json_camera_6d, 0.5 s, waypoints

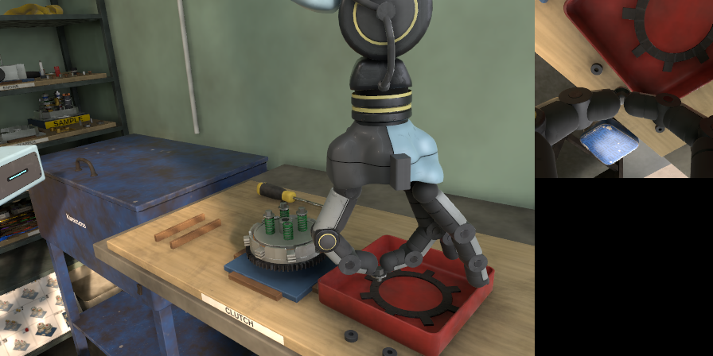R 132 105 481, 8 95 31, 99 -9 3, 3, tips 0 -16 158, 30 101 173, 0 10 160, -30 100 173. Camera 371, -7 -94 -32
{"arm": {"position": [0.132, 0.105, 0.481], "rotation": [-0.060, -0.310, 0.949, 0.995, -0.095, 0.032], "gripper": 0.003, "thumb": [0.000, -0.016, 0.158], "index": [0.030, 0.101, 0.173], "middle": [0.000, 0.010, 0.160], "ring": [-0.030, 0.100, 0.173]}}

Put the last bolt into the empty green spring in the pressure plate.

{"arm": {"position": [0.059, 0.047, 0.568], "rotation": [-0.061, -0.314, 0.948, 0.996, -0.088, 0.034], "gripper": 0.000, "thumb": [0.000, -0.012, 0.156], "index": [0.030, 0.102, 0.173], "middle": [0.000, 0.006, 0.158], "ring": [-0.030, 0.100, 0.173]}}
